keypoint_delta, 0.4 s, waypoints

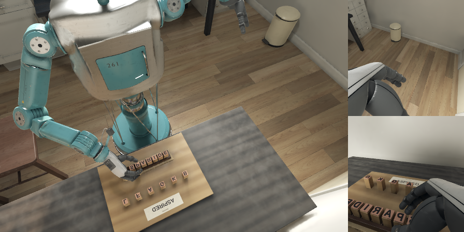R -155 815 250, 59 76 27, 38 3 -92, 32, tips 15 23 124, 24 70 126, 7 70 125. L 258 481 667, 42 75 -52, -34 -40 -85, 96, tips 15 12 123, 21 -106 124, 4 -106 125. Base. Camera 1675, 0 86 51, 100 0 0

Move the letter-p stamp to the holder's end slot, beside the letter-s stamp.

R501504500504500488493500516t500508500i500490500m500492500
